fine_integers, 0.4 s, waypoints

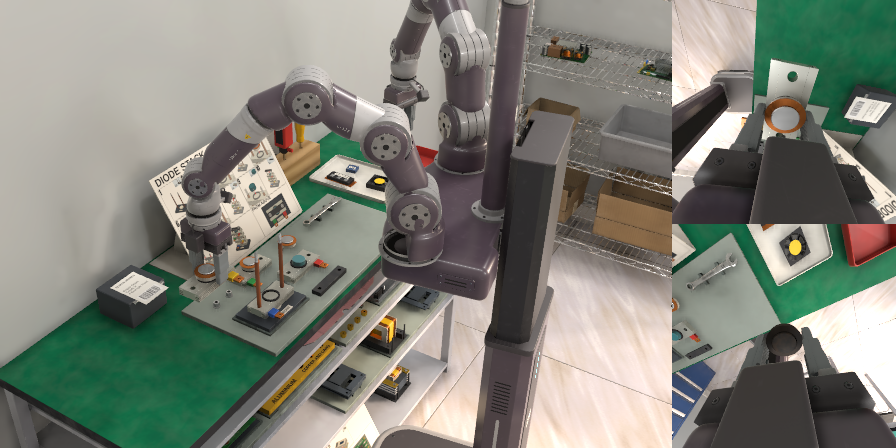R 290 -416 258, 1 0 -100, -43 -90 0, 49. L 441 343 259, 0 0 -100, 98 -17 0, 51. Base. Camera -354 1568 1324, 32 -77 -55, -92 -39 0
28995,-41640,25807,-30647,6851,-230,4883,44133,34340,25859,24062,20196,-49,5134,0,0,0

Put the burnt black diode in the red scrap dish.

26968,-56445,22985,-29367,11815,-314,3895,44123,34277,26020,24076,20208,-18,4142,-2,-3,2
